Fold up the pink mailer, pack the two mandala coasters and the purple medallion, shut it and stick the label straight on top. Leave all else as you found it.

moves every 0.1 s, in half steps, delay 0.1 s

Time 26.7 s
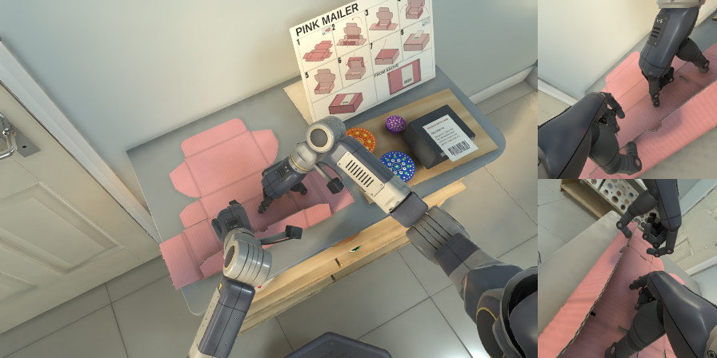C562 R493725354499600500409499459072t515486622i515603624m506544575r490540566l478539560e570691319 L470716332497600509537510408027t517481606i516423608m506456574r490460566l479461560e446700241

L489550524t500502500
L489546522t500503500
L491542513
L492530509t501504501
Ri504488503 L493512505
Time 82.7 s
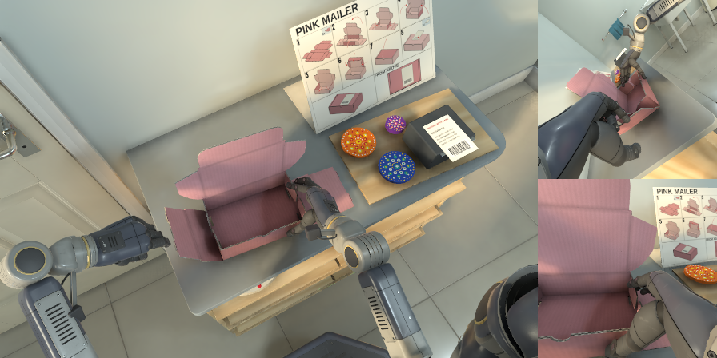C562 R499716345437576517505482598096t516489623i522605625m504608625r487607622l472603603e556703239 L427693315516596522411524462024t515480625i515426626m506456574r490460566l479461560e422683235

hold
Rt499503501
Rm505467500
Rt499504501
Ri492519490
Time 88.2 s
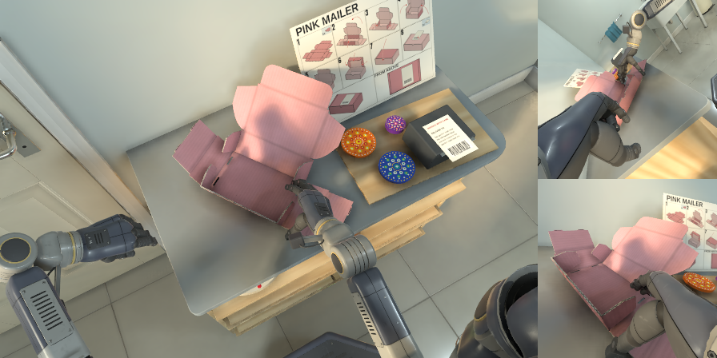C562 R497718344448583521502477597096t515488623i515605624m502612624r487607622l472603603e553702238 L419696317518596521409524467024t515480625i515426626m506456574r490460566l479461560e420678239

R507498497m501493502
hold
hold
hold
R502472500 L536502525498484500500
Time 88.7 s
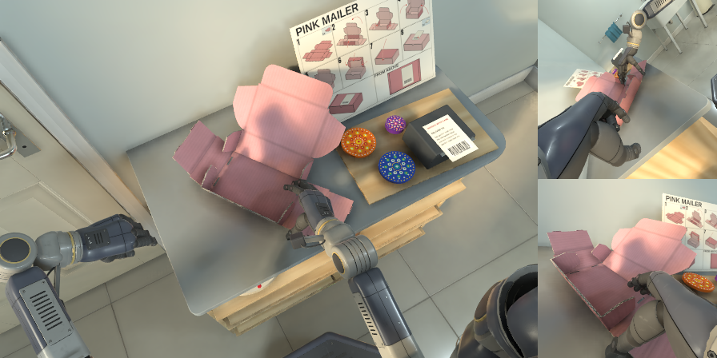C562 R498718344448583521502477597096t515488623i521606624m503607625r487607622l472603603e554702238 L419696317518596521409524467024t515480625i515426626m506456574r490460566l479461560e420678239

R506444501 L569506551496468497500e526532501
R528434504499498504500 L587508564495460493500e532538502
R552438506496494507500 L592508569493454493500
R574454509494490511500 L596508572493452493500
R587470511493488513500e529518536 L598508573495452493500
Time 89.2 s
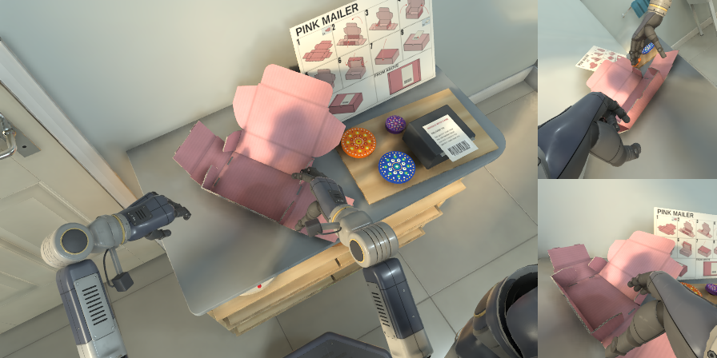C562 R505704345445581518500479598096t515488623i521606624m503607625r488607622l472603603e555704244 L438698332515597522426525438024t515480625i515426626m506456574r490460566l479461560e427686240

R592476510493488515500 L596510572495452493500
R592478510493488515500 L590518569497456495500
R582480510493490513500 L567546554498470498500
R568484507496492509500 L540572536500486498500
R538490504497494505500 L518576522
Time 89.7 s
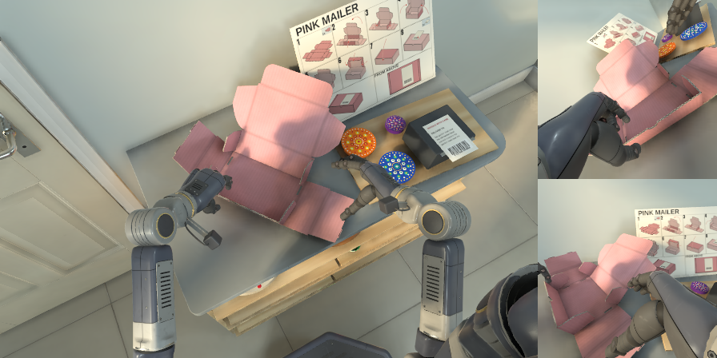C562 R528697348434575507492484598096t515488623i521606624m503607625r488607622l472603603e562709255 L460706350512597522454525415024t515480625i515426626m506456574r490460566l479461560e437692246

L507562514
L503536505
hold
L500500498
Le492496500
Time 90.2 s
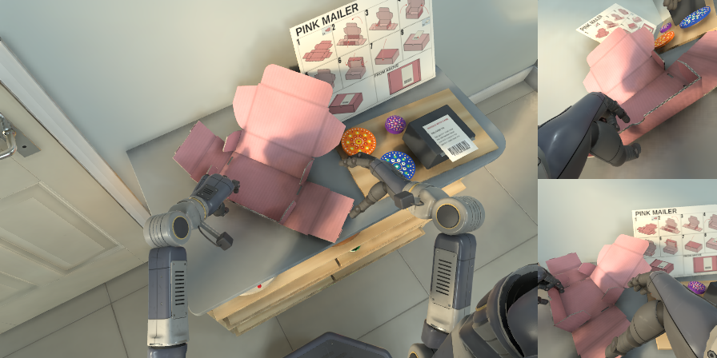C562 R531697348433574505491485598096t515488623i521606624m503607625r488607622l472603603e565710258 L462717353512597523454526415024t515480625i515426626m506456574r490460566l479461560e441695246

hold
hold
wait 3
R501500496 L500498498
hold
R500500498
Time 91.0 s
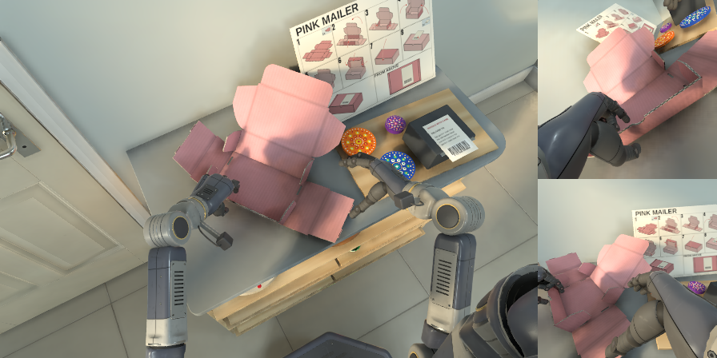C562 R531697348433574505491485598096t515488623i521606624m503607625r488607622l472603603e565710258 L462717353512597523454526415024t515480625i515426626m506456574r490460566l479461560e440695246

hold
hold
Lt500495500i500506500
hold
L500498498500498500500t500495500i500506500
Lt500495500i500506500
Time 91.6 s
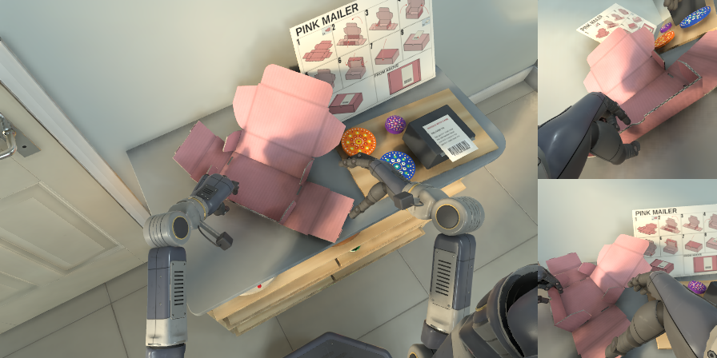C562 R531697348433574505491485598096t515488623i521606624m503607625r488607622l472603603e565710258 L462717353512597523454526415017t515476625i515431626m506456574r490460566l479461560e440695246

Lt500495500i500506500
L502500498t500495500i500506500
Lt500495500i501507500
Lt500495500i501507500
L503498496t500495500i501507500
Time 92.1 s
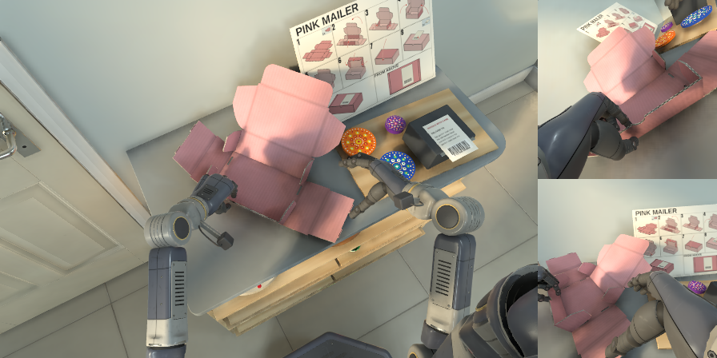C562 R531697348433574505491485598096t515488623i521606624m503607625r488607622l472603603e565710258 L462717353512597523455526414005t515468625i516441626m506456574r490460566l479461560e441695246

L503498496500498500500t500495500i501507500
Lt500495500
Lt500495500i500504499
Lt500498499i500503499
L503500496500498500500t501486494i502515494m500500499r500500499l500499499
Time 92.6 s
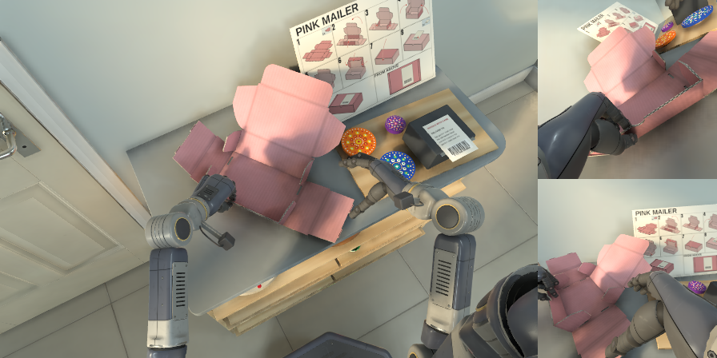C562 R531697348433574505491485598096t515488623i521606624m503607625r488607622l472603603e565710258 L462717352511597523456526414000t515463625i517448626m506456574r490460566l479461560e441695245

L508500481500486500500t503474488i505527487m500500497r500500497l500500497
L513498466500474500500t505464482i507532481
L516496460500470500500t505464482m500500497r500500497l501500497
L516496460500468500500t505464481m500500497r500500497
L516498460500468502500t505465482m500500497l501499498
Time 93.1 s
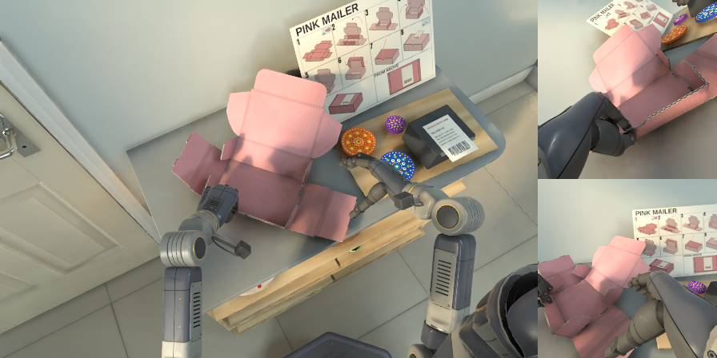C562 R531697348433574505491485598096t515488623i521606624m503607625r488607622l472603603e565710258 L465717346507597525473526407000t515462624i517451625m506456571r491460562l479461556e446701238

L516500460500470502500m500500497r500500497l500500498
L516500462500470500500
L518500463500468500500m500500497r499500497l500500498
L518500463500468502500
L517500465498470502500m500500497r500499498l500499498
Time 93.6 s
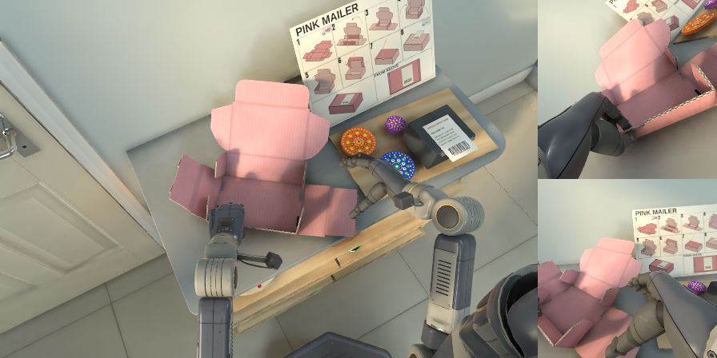C562 R531697348433574505491485598096t515488623i521606624m503607625r488607622l472603603e565710258 L469717335499596526502526404000t514462624i517451625m506456566r490460559l479461553e461708228

L517498465498470500500
L519500465500468500500
L519500467500468502500m500499499r499499499l500499499
L519500467500470502500
L519500467500470500500
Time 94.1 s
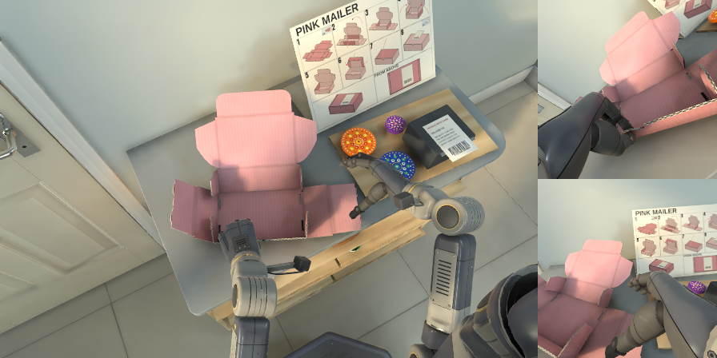C562 R531697348433574505491485598096t515488623i521606624m503607625r488607622l472603603e565710258 L473717326492597525531526408000t514462624i517451625m506456563r490459557l478459551e472710221

L518500469500468500500r500498499l500499500
L518498469498468502500
L518500471498470502500
L509500484500482500500
L503500495500494500500t508465482i506530482
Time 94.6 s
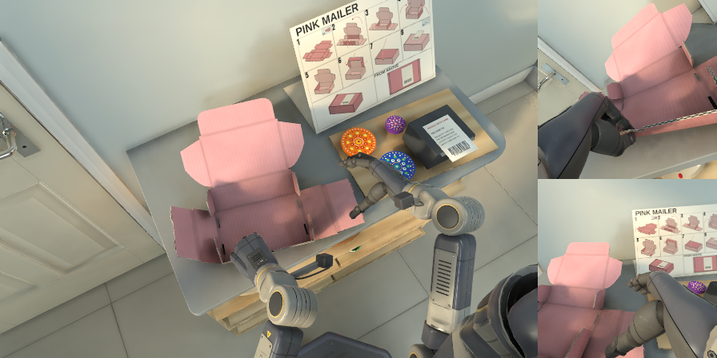C562 R531697348433574505491485598096t515488623i521606624m503607625r488607622l472603603e565710258 L478717318485597521555526420000t513462624i517451625m506455563r490457556l478458551e472710221

hold
hold
hold
hold
L498498500500490500500
L496498501500480500500
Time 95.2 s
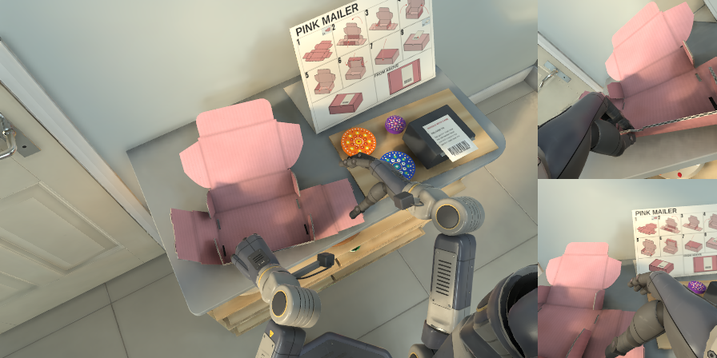C562 R531697348433574505491485598096t515488623i521606624m503607625r488607622l472603603e565710258 L478717318485597521557526422000t513462624i517451625m506455563r490457556l478458551e472710222

L495500503500476500500t509465481
L495500503500476500500
L496498501500476502500
L496498501500476502500
L495500503500476500500
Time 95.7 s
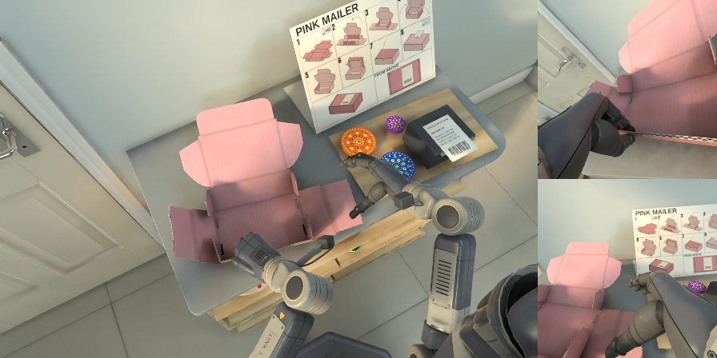C562 R531697348433574505491485598096t515488623i521606624m503607625r488607622l472603603e565710258 L477717319480596517572527436000t512461624i518452625m506455563r490457556l478458551e467709233

L495500503500478500500t512466482
L498498502498486500500
Le493494515
hold
hold
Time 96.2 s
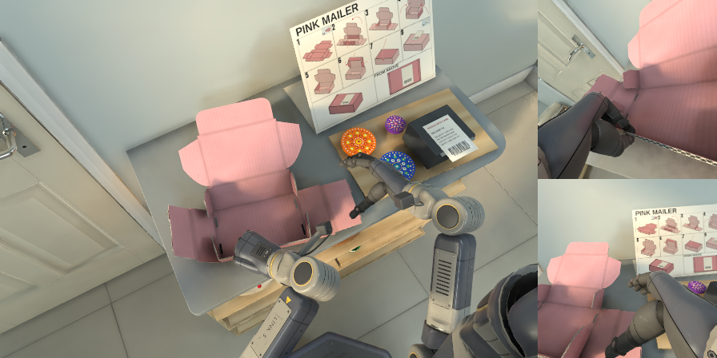C562 R531697348433574505491485598096t515488623i521606624m503607625r488607622l472603603e565710258 L476717320478597514580526446000t511461623i518452625m506455563r490457556l478458551e465707241

Lt514466481i506529483
hold
L500500498
L500502498
hold
Lt515466481i506529483
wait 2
R495518483519482496500 L498500498500506500500
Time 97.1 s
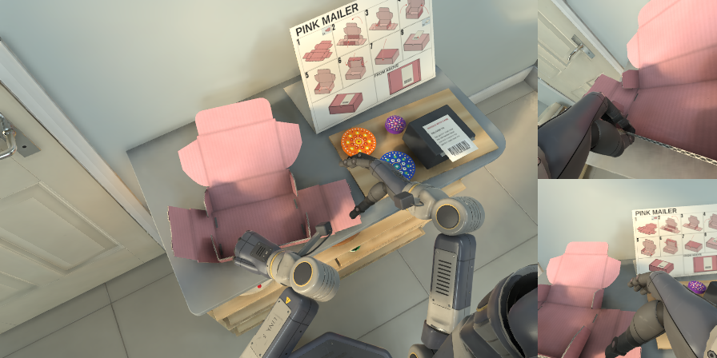C562 R531697348433574505491485598096t515488623i521606624m503607625r488607622l472603603e565710258 L476717320478597514580526446000t511461623i517452625m506455563r490457556l478458551e465707241

R492538468535462489500 L498500498500514500500t516466481
R491550465537460487500 L499498496500516500500
R493560474531468488500 L499498496500516500500
R496572489518482493500e469486480 L500500498500516500500
R497572505e481492492 L500500498500514502500
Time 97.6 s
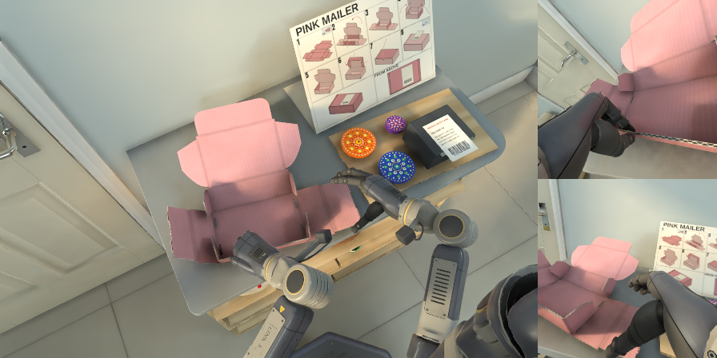C562 R529708342438578506464464586096t515488623i521606624m503607625r488607622l472603603e554706249 L476717320481597516574525437000t512461624i517451625m506455563r490457556l478458551e466708235

R494546521 L500500498500516502500
R490516531 L500500498502516500500t516465481i506528484
R489500535 L500500498502516500500
R489498535 L500500498500516500500
R489498535 L500500498500516500500
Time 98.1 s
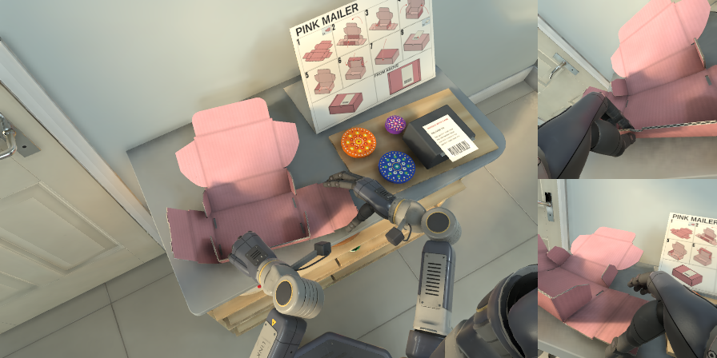C562 R527718348438578506461462584096t515488623i521606624m503607625r488607622l472603603e556707252 L476717320482596520563526427000t514461624i517451625m506455563r490457556l478458551e469710227

R487498534502500500500 L498498498500514500500
R485496534
R483498533 L500500498500502500500
R483498533
R483498533
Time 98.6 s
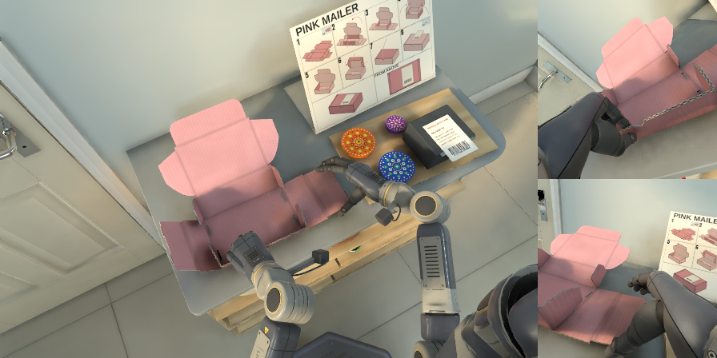C562 R523718359438578506461462584096t515488623i521606624m503607625r488607622l472603603e569710261 L476717320485597521555526421000t516462624i517451625m506455563r490457556l478458551e471710223

R484498531
R482498529
R489498516
R497498504
hold
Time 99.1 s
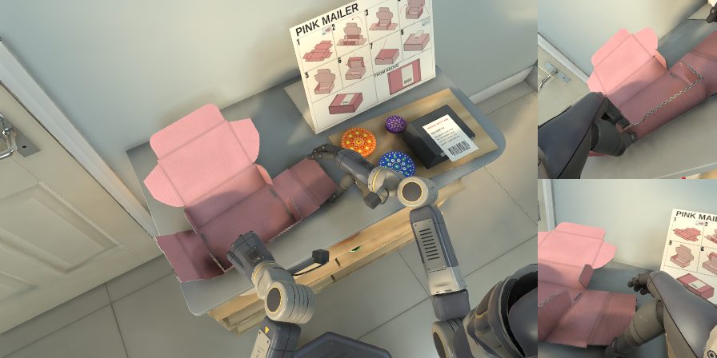C562 R519718367438578506461462584096t515488623i521606624m503607625r488607622l472603603e579710270 L476717320484597521555526421000t517462624i517451625m506455563r490457556l478458551e471710223

hold
hold
R506488489 Lt509473487i505523489
R512474482 Lt503490497i501508497
R507456485 Lt500501500i500499500
